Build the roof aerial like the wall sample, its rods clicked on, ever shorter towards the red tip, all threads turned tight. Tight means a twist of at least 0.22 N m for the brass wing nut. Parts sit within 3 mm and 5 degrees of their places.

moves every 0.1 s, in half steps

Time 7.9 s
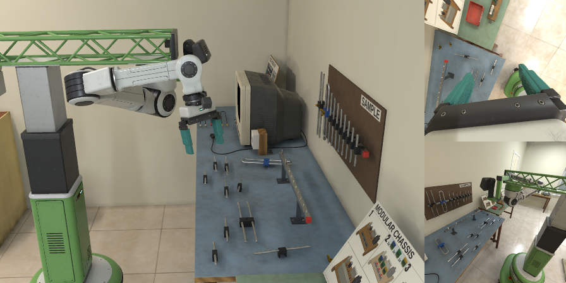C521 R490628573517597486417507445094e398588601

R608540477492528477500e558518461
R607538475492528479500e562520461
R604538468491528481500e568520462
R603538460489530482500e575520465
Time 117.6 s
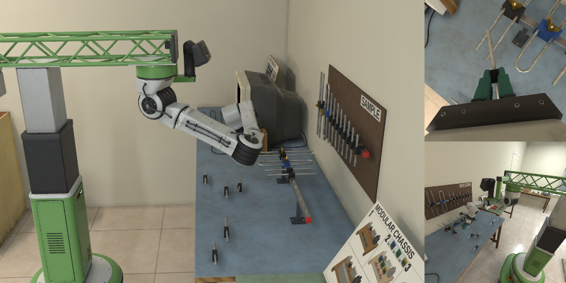C521 R539703746535587535570501428017e526659645

R574494412500536498500
R574494412500534498500
R574494410500534500500
R574494410498536500500
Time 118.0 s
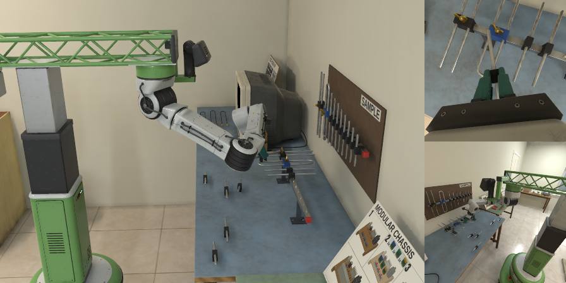C521 R554702727543587525549500413017e520658631

R572494410498536500500
R572494412500534500500
R572496410500534500500
R572496410500534500500
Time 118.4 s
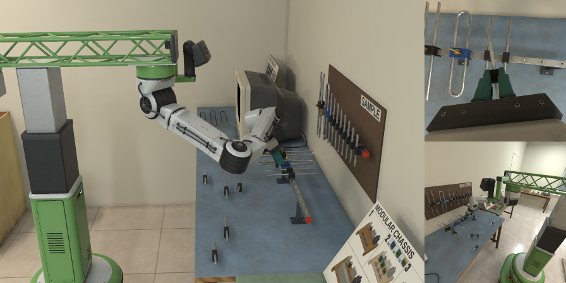C521 R567701710547587515529500404017e515656622

R568500413500534498500
R562508422500532498500
R540524448500526500500
R520536474498520500500
